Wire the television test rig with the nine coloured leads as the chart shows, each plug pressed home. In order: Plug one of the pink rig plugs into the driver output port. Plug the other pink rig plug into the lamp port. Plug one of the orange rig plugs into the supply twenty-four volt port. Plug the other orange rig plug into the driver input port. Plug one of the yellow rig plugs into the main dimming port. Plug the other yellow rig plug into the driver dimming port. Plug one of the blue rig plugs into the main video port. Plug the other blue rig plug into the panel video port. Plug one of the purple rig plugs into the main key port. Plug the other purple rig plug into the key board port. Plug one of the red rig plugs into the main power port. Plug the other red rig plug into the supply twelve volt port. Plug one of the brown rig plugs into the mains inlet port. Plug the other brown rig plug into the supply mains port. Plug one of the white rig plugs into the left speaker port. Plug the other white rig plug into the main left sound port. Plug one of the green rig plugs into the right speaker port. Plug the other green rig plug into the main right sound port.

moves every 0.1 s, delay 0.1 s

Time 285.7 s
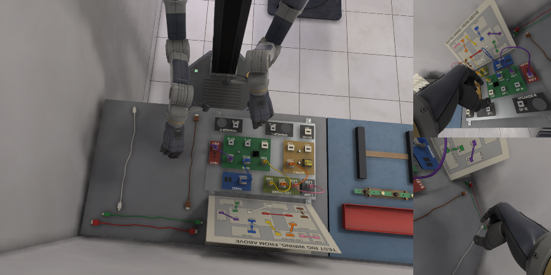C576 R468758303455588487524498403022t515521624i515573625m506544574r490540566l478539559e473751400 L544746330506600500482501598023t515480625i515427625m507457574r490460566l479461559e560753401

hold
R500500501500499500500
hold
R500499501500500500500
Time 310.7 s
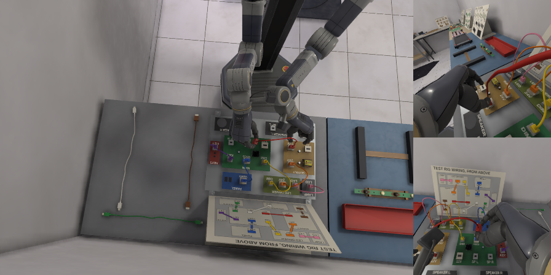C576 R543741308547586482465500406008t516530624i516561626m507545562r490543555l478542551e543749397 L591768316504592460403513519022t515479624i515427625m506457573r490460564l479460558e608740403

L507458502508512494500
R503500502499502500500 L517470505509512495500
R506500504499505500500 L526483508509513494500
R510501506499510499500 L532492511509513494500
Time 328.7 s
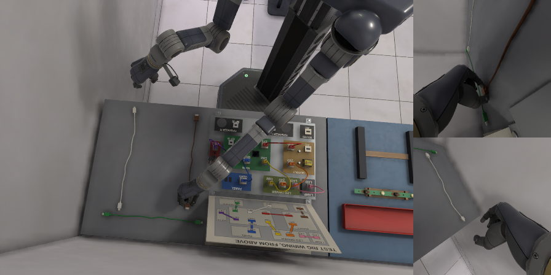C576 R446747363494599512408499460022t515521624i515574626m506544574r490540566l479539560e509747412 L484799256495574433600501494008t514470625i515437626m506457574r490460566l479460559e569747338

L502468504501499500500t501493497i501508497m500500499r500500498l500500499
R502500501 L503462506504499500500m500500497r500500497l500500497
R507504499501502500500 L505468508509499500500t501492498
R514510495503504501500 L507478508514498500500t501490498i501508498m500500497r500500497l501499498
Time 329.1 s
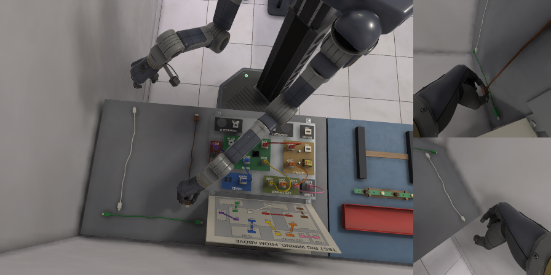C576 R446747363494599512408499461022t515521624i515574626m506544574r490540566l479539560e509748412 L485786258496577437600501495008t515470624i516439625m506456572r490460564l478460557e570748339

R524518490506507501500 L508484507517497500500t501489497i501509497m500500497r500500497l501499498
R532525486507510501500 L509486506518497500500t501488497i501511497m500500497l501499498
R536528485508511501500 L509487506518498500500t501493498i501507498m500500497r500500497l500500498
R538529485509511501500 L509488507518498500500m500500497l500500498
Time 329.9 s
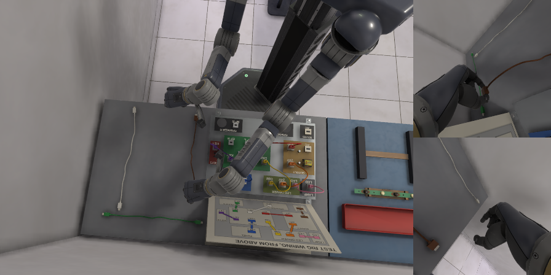C576 R474769351498594535401501490022t515521624i515574626m506544574r490540566l479539560e520748409 L492775266498599485600503504007t515470624i515438626m506456566r491459558l479459553e566742332

R535529486508510501500 L509489507518498500500
R531530488507510501500 L509489507518497500500
R521531492504507500500 L509489507518497500500
R511530496502503500500 L508490507517498500500
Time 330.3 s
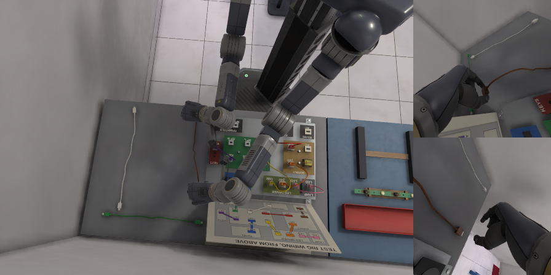C576 R489783346502589546400499505022t515521624i515574626m506544574r490540566l479539560e526743400 L496771270497599512600502509007t515470624i515438626m506456565r490459558l479459553e564737327

R504524500 L505492507513498500500
R501515501 L504494505508499500500
R500507502 L502496503504500500500
hold
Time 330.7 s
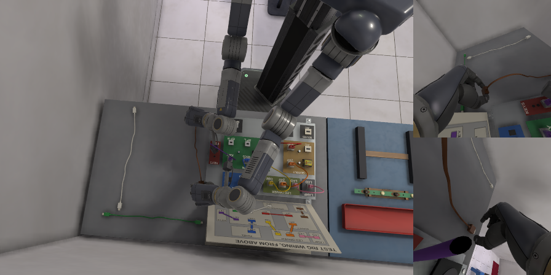C576 R490792345502588547400499507022t515521624i515574626m506544574r490540566l479539560e527741398 L498768272496596529599501511007t515470624i515438626m506456565r490459558l479459553e564734323

hold
hold
R500499501500501500500
hold
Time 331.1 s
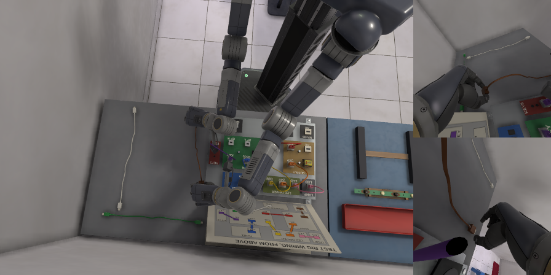C576 R490792345502588547400499507022t515521624i515574626m506544574r490540566l479539560e527741398 L498768272496595530599501511007t515470624i515438626m506456565r490459558l479459553e563733323

R501502502t500505500i500494500
R501510503500499499500
R502516502500498499500i500494500
R501515502499498500500t500504500i500494500
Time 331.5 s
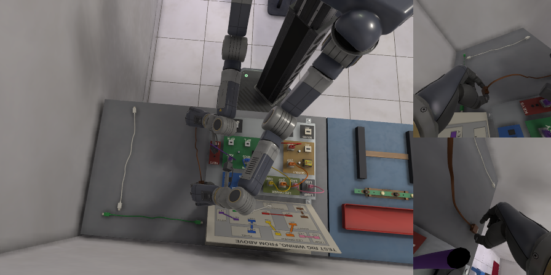C576 R491795345503588547400500507016t515525624i515569626m506544574r490540566l479539560e527741398 L498768272496595530599501511007t515470624i515438626m506456565r490459558l479459553e563733323

R501510501499498500500i500494500 Lt500493499r500499500
Rt500504500i500494500
R500501501t500504500i501493500
Rt500504500i501492499
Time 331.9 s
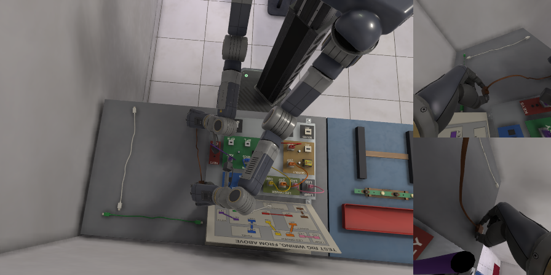C576 R491799345502588547400500505010t515529624i515564626m506544574r490540566l479539560e527742398 L498768272496595530599501511008t514470625i515438625m506456565r490458558l479459553e563733323

R501501502t500501500i501495499
Rt501506498i502490497m500500499r500500499l500500499
R501499501t501512496i503485495m500500497r500500497l500500497
R501492499t501514496i503483494l501500497
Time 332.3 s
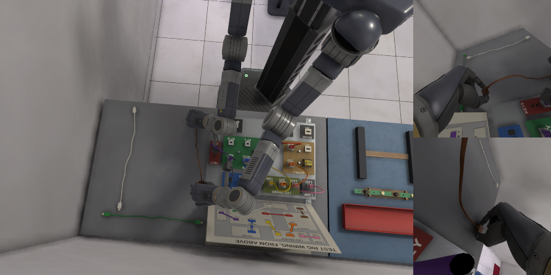C576 R491799345502588547400500505008t515530624i515562626m506544574r490540565l479539559e527742398 L498768272496595530599501511008t514470625i515438625m506456565r490458558l479459553e563733323

R500481495t501512496i502486495m500500497r500500497 L501497502500499500500
R498469492499501500500t501508498i501491497m500500497r500500497l501501498 L502495503501497500500
R496464491497502501500t501506498i501494498m500500497l500500498 L503491506503494501500
R494468494494504503500m500500497r500500497l500500498 L504485508505490502500e498507510
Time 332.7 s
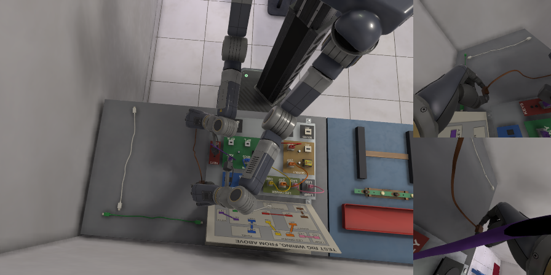C576 R490789342502589545400500506008t515529624i516561626m506544570r490540562l479540556e527740396 L498766273495595531599501514008t514470625i515438625m506456565r490458558l479459553e564734323

R491473497492507505500m500500497l500500498 L505481509506488502500
R489479499489509506500t500507499m500500497r500501498l500501498 L506480511507487502500
R488482499488509506500 L506479511507486502500
R488484500488509506500 L506478510507486502500t501492498
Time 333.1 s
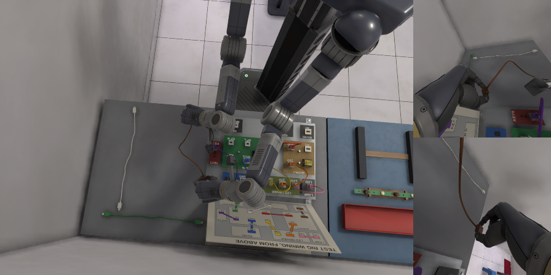C576 R486779339500595532402494517008t515529624i516561626m506544566r490540559l479540553e526739396 L500758277485591538594502533008t514470625i515438625m506456565r490458558l479459553e564738329

R488483500487509507500r499501499 L506479510507486503500
R488483500487509507500 L505480510507487503500t501493498i501506498
R489484500487510506500 L504482510506489502500t501491498i501508498m500499499
R488484500487510506500 L504487507504491501500t501490497i501510497r500500499l500499499
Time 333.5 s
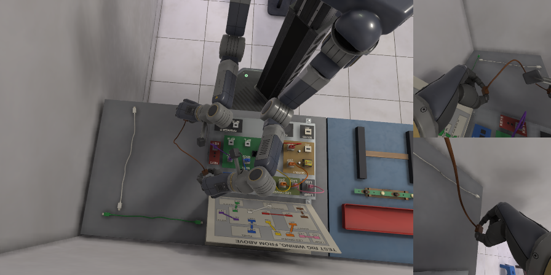C576 R481771338494599513406490532008t515529624i516561626m506544566r490541558l479540553e525741398 L502749281472586542585502552007t514470624i516438625m506456565r490458558l479459553e564742334

R488484500488509507500 L502492505503495500500t501491498i501509498m500499498r500499498
R489484500488509507500 Lt501494498i501507498m500500499
R489484500487510507500 Lr499500500
R489484500487510507500 L501499501m500500501r500501501l501500501
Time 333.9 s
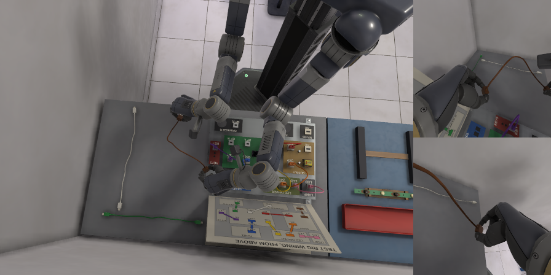C576 R475765336484599495413489548008t515529624i516561626m506544566r490541558l479541553e524742399 L502746282469585544582500558008t515470624i515438626m507455564r490457557l478458551e564743336

R489484500488509507500
R489484499488509506500t501507498i500493498r500501500
R489485499487509506500
R489484500487509507500
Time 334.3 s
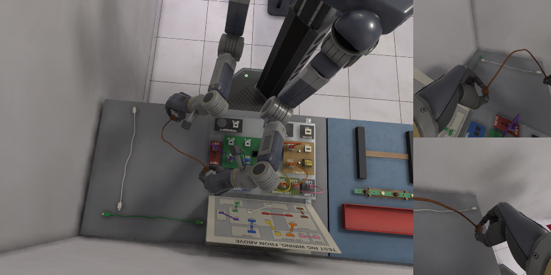C576 R469757335473594479422492562008t515529624i515561626m506544566r490542558l479541553e524742399 L503746282470585544582500558008t515470624i515438625m507455565r490458558l479458552e564743335

R489485500487509507500
R489485499487509506500
R490487499489508506500
R493490500492506504500
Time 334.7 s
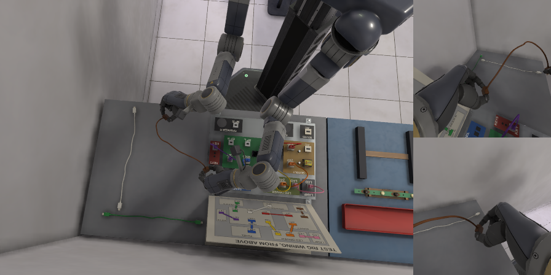C576 R464751333461585466432498573008t515529624i515561626m506544566r490542558l479541553e523742399 L503746282470585544582500558008t515470624i515438625m507455565r490458558l479458552e564743335

R497494501495504502500
R499497501
hold
hold
R500499502
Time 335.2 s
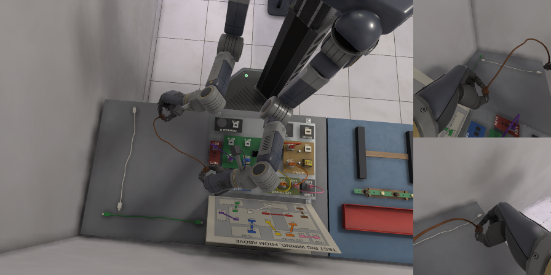C576 R462749333457582463436500576008t515529624i515561626m506544566r490542558l479541553e523741398 L503746282470585544582500558008t515470624i515438625m507455565r490458558l479458552e564743335

hold
hold
L499499502
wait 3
B499500502
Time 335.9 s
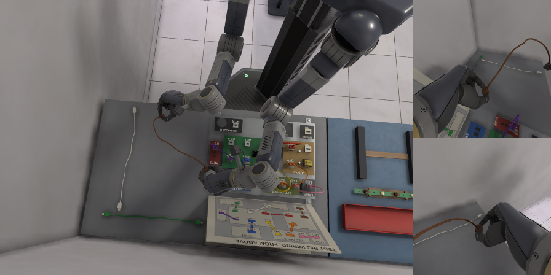C576 R462749333457582463436500576008t515529624i515561626m506544566r490542558l479541553e523741398 L502746282470585544582500558008t515470624i515438625m507455565r490458558l479458552e564743336

B496502508
B490504519
B483506531
L504498501500499501500 B477508541
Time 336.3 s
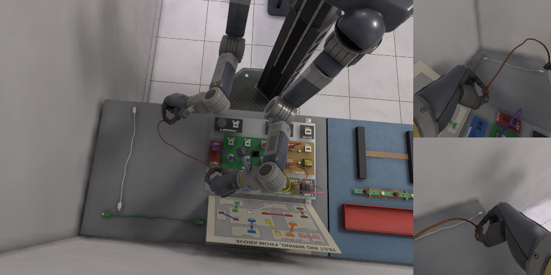C576 R468749329459582461432501574008t515529624i515561626m506544566r490542558l479541553e526741397 L510747280468585542579499561008t515470624i515438625m507455565r490458558l479458552e568743336

L504497502 B472510550
B468511558
B464512565
B461513571
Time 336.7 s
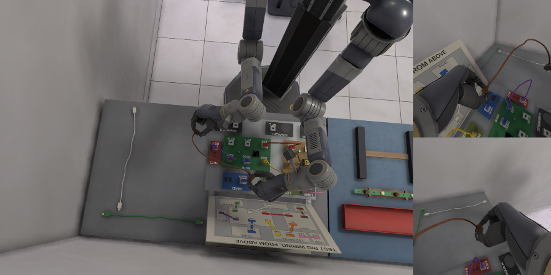C576 R498749317465582455421500562008t515529624i515561626m506544566r490542558l479541553e542741394 L548746276461585536568500574008t515470624i515438625m507455565r490458558l479458552e593743340

L500499502 B459513574
B458513576
B458513576
B459513575
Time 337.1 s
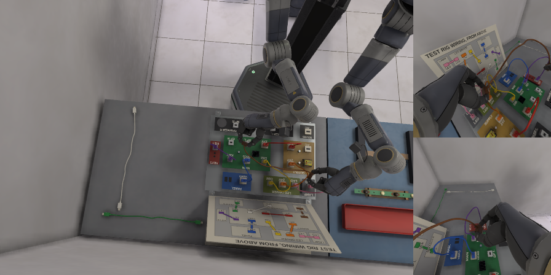C576 R542748309476582448409500542008t515529624i515561626m506544566r490542558l479541553e566741393 L600746280453584526549500587008t515470624i515438625m507455565r490458558l479458552e628743352

B461513572
B463512567
B467511560
B472510552
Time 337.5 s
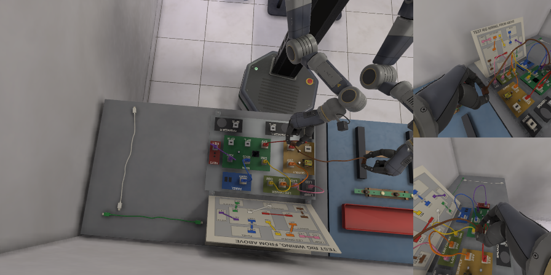C576 R583748310488582444402500522008t515529624i515561626m506544566r490542558l479541553e589741398 L646746295449584515529500596008t515470624i515438625m507455565r490458558l479458552e659743372

B477508543
B482507534
B487505523
B494502511
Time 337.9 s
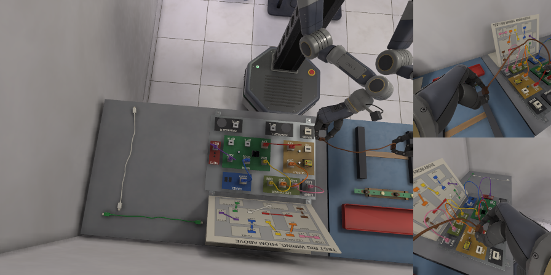C576 R606748315495582443400500509008t515529624i515561626m506544566r490542558l479541553e603741403 L670746307447585509517500599008t515470624i515438625m507455565r490458558l479458552e675743387

hold
hold
hold
hold
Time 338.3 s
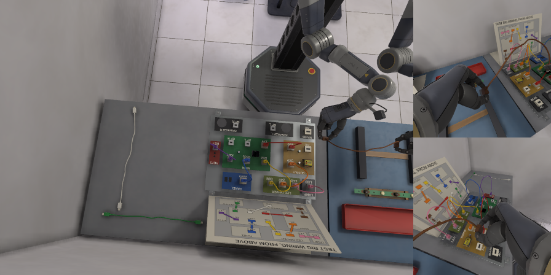C576 R608749315496582443400501508008t515529624i515561626m506544566r490542558l479541553e605741404 L672746308447585509516500599008t515470624i515438625m507455565r490458558l479458552e677743390

hold
hold
hold
hold
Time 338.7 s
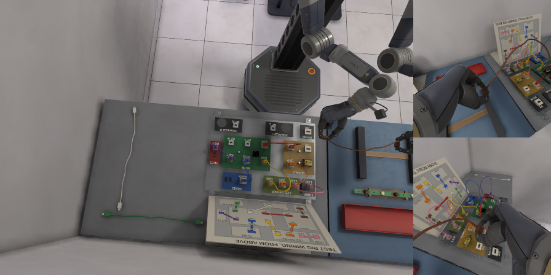C576 R608748316496582443400500508008t515529624i515561626m506544566r490542558l479541553e605741405 L672746308447585508516500599008t515470624i515438625m507455565r490458558l479458552e677743390

R499509500499500500500t502509498 L496504499t500492498i502508498
R500520500497500501500t502510498i501492498m500501499r500501499l500501499 L494510498t500491498i502509497r500499499
R501534500494500503500i501491498m500501498r500501498 L490518495m500500499l500500499
R501545499493499504500l500501499 L487522493r500499498
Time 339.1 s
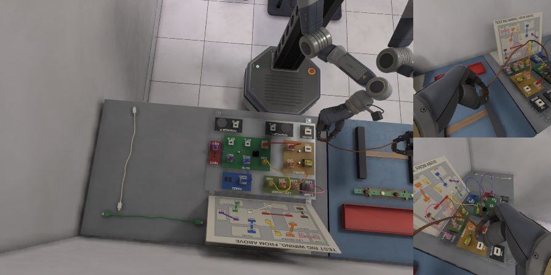C576 R608755315495580440400499508008t516530624i515562626m506545565r490543558l478541552e604743406 L671750307447585508516500599008t514470624i516439625m507455565r490458557l479458552e677743390

R500550499493499503500m500500498 L488519494t501490498
R500548499494500503500t501510497i502489496l500500499 L492513496m500500499
R500542500496500502500t500512497i502487496 L496506499
R501535501t500510497i502489497
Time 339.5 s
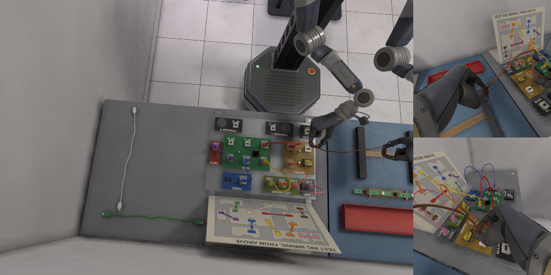C576 R609776313491574433400495508008t517530624i515561626m506545563r490543556l478542551e600748411 L666757304447585509516500599008t514470624i516438625m507455563r490457556l478458551e676745392

R500525502t500512496i502488496
R499515501t501514495i502485495
R499507501t501512497i502487496r500500499
Rt500509498i501491498
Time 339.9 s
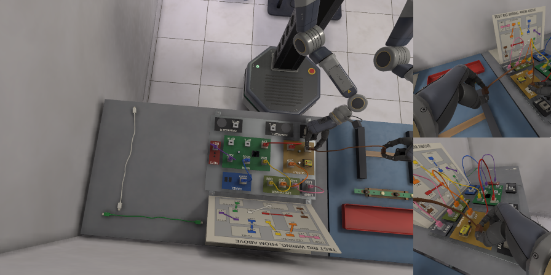C576 R609786313491573432400495508007t516530624i515561626m506545563r490543556l478542551e600748412 L667757304447585508516500599008t514470624i516438625m507455563r490457556l478458551e676745392

Ri501491497
hold
hold
R498501502500499502500 Lt502490498
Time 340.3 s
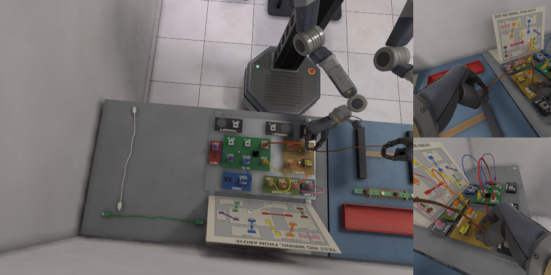C576 R609786313491573433400495508008t516530624i515561626m506545563r490543556l478542551e600748412 L667757304447585508516500599008t514470624i516438625m507455563r490457556l478458551e676745392

R498504502500499503500
R498505501
R500503501
R501502501
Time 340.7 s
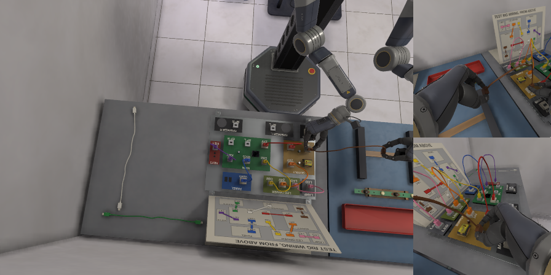C576 R608788314489573433401492507008t516530624i515561626m506545563r490543556l478542551e600748412 L667757304447585508516500599008t514469625i516438625m507455563r490457556l478458551e676745392

R502501501
R502500501
R502500501
R499501501
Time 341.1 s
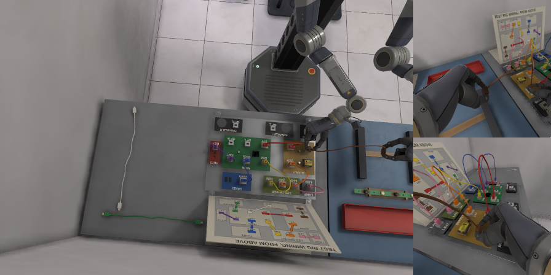C576 R609789314489573432401492507008t516530624i515562626m506545563r490543556l478542551e600748412 L667757304447585508516500599008t514469625i516438625m507455563r490457556l478458551e676745392

R496501501
Rt500510497i501489497
R499501502t500512496i502488496
Rt500514496i502486496
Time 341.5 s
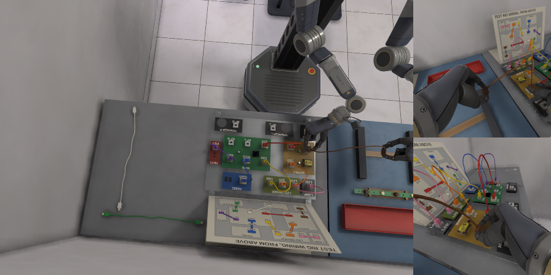C576 R609789314490573432401492507008t517530624i515561626m506545563r490543556l478542551e600748412 L667757304447585508516500599008t514469625i516438625m507455563r490457556l478458551e676745392

Rt500516495i503484495 Lt502490497i500509498
R499500501t500518494i503482493
Rt500519493i503480492
hold
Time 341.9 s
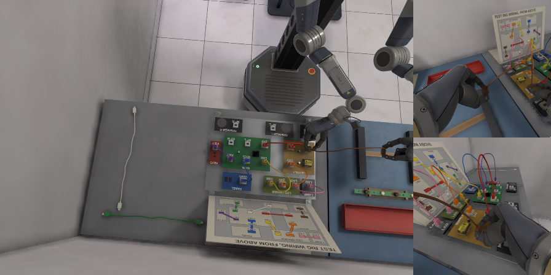C576 R609789314490573432401492507007t516531624i515561626m506545563r490543556l478542551e600748412 L667757304447585508516500599007t515469624i515437626m507455563r490457556l478458551e676745392

hold
hold
R500499501505500500500
R500499502510500501500
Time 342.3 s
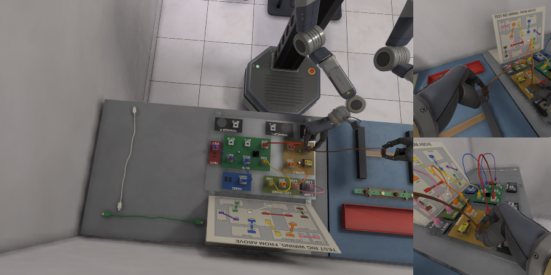C576 R609789314490574433401492507007t517531624i515561626m506545563r490543556l478542551e600748412 L667757304447585508516500599007t515469624i515437626m507455563r490457556l478458551e676745392

R500499502512500501500t500516495i503483494
R500499502512501501500t500518494i503481493
R500499502512501500500t500519494i504480493
R500499502512500500500 Lt501492498
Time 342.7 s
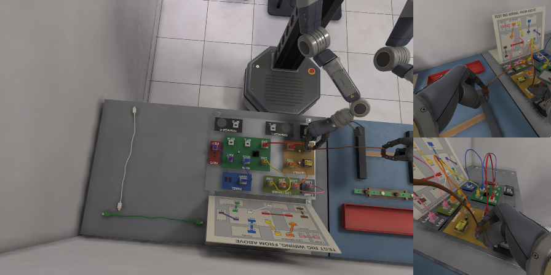C576 R609789314488584447401489506007t516531624i515561626m506545563r490543556l478542551e603744408 L667757304447585508516500599007t515469624i515437626m507455563r490457556l478458551e676745392

R499499502508500500500
hold
hold
R499500501500503500500
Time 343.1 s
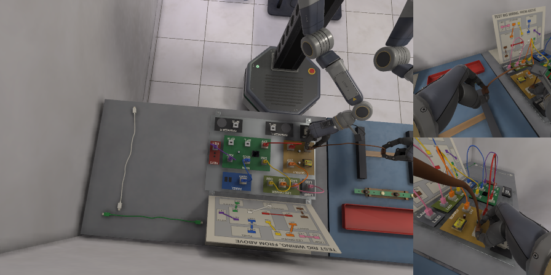C576 R609789315488589455401489505007t514531624i518561626m506545563r490543556l478542551e604741404 L667757304447585508516500599007t515469624i515437626m507455563r490457556l478458551e676745392

R500501501500505500500t504527489i502472487
R500502501499505500500t505529488i503471486
R500503502500505500500t505530488i503470486
R500503502500504500500t505530488
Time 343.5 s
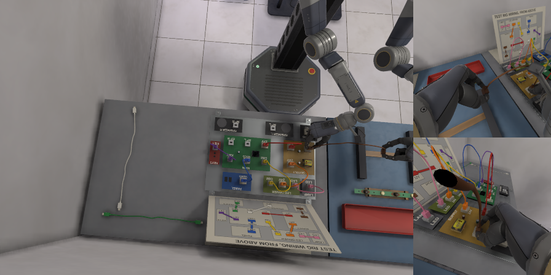C576 R609789315484588456401488511006t515531624i516560626m506545563r490543556l478542551e606738402 L667757304447585508516500599007t515469624i515437626m507455563r490457556l478458551e676745392

R499503502500503500500
R499503502 Lt500492498i502511497
R499503501
hold
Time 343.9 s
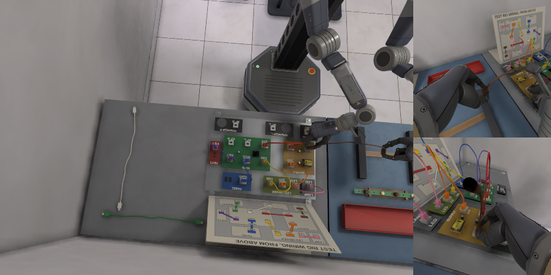C576 R610790315482588456402488515006t516532624i516561626m506545563r490543556l478542551e608736400 L667757304447585508516500599007t515469624i515438626m507455563r490457556l478458551e676745392

hold
R498504502500499499500
R498504502500497499500
R498506502500496499500
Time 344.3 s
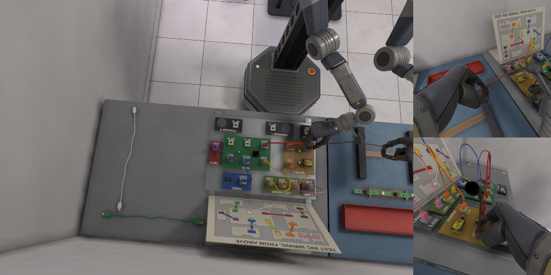C576 R609790315483588456402488514006t516532624i516561626m506545563r490543556l478542551e607736400 L667757304447585508516500599008t515469625i516438626m507455563r490457556l478458551e676745392

R498507502500497499500
R498508501501498499500
R499509501
R499509502
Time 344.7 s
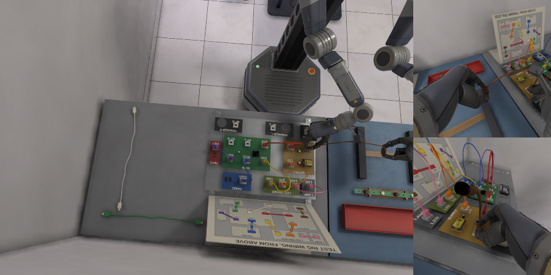C576 R609790315486588455401489510006t516532624i516561626m506545563r490543556l478542551e606739402 L667757305447585508516500599008t515469625i516438626m507455563r490457556l478458551e676745392

R499510502
R499507501
hold
hold
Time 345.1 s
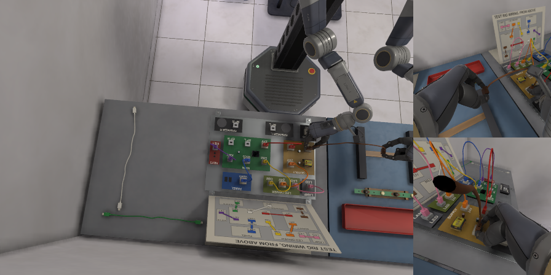C576 R609791315486588455401489510006t517533624i516562626m506545563r490543556l478542551e606739402 L666757304447585508516500599008t515469625i516438626m507455563r490457556l478458551e676745392

hold
R499503501t501520492i504477491
R499500501t500506498i501493498
R499499501t500499500i499501500
Rt500498500i499502500
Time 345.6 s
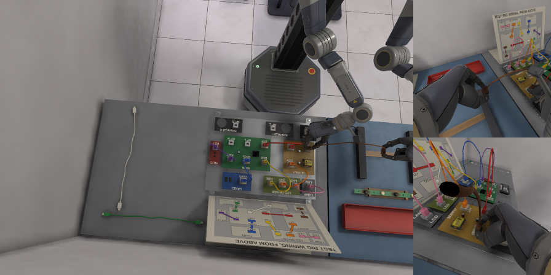C576 R609791315486589456401489510006t517532624i517562626m506545563r490543556l478542551e606739402 L667757304447585508516500599008t515469625i516438626m507455563r490457556l478458551e676745392

R499496501t500497500i499503499
R499490501t500496500i500504499m500500501r500500501
R499479501t499490500i499510499m500500502r500497503l500499501
R499468501500499500500t498492501i499508500m500498507r500498506l501498505
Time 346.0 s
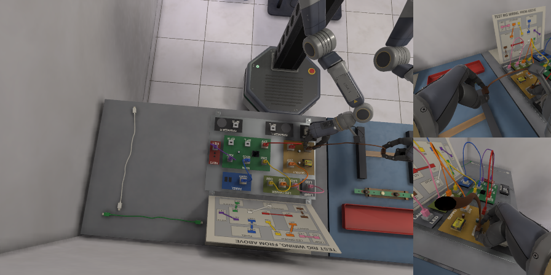C576 R609789315486589456401489510012t517529624i516566626m506545563r490543556l478542551e606739403 L667757304447585508516500599008t515469625i516438626m507455563r490457556l478458551e676745392

R499458501501495501500i500504500m500498508r500499504l501499504
R499452501502491501500m500499507r500500503l501499503
R498450501503489501500m500501505r500500502l501498503 L495499503500497500500
R498449501503487502500r500500502 L490499506499493500500
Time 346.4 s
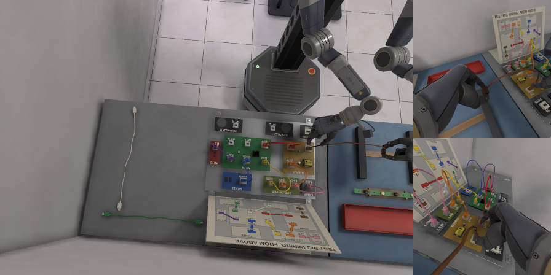C576 R610772315489590457401489502022t515520625i515573625m506543571r490541561l478540555e604741404 L667757304447585508516500599008t515469625i516438626m507455563r490457556l478458551e676745392

R497451502504485502500r500500502l500500502 L484499511498488500500
R494456503504485502500r500500502l500500501 L479498514498484501500
R488469506504485501500r500500502l500500501 L475497516498483501500
R482483510504484501500r500500502l500500501 L475498516498482501500t500489497i502512496
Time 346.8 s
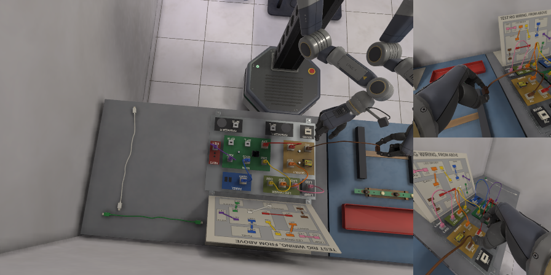C576 R608751316496592461403487480023t515520625i515573625m506544574r490540564l479538558e602742404 L660757308446584498499502600008t515469625i516438626m507455563r490457556l478458551e671751402

R477493514504483502500 L475499516498482501500t500487496i502514495
R475498515504483502500l500501501 L475498516498482501500t501485495i502516494
R473500516505483502500 L475498515498482501500t502483495i503517494
R473500516505483502500 L475498515498482502500t503481494i503518493
